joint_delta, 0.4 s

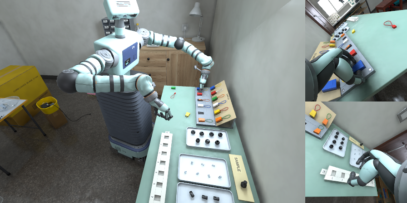R joints 66 96 -60 120 81 -69 83, 505 -360 163, 0 0 -100, 98 -17 0, 16, tips 14 19 91, 14 60 92, 5 36 62. L joints 73 48 -71 63 140 -67 -41, 578 164 19, -14 -6 -99, -25 97 -2, 17, tips 14 -19 90, 14 -60 92, 5 -37 60. Torso joints 205. Base. Camera 722 -847 688, -38 69 -62, 90 44 -6

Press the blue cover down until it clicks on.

R501500500500501500500501t500500500m500500500 L517512484513514503505500t500500500i500500500m500500501 B500500500
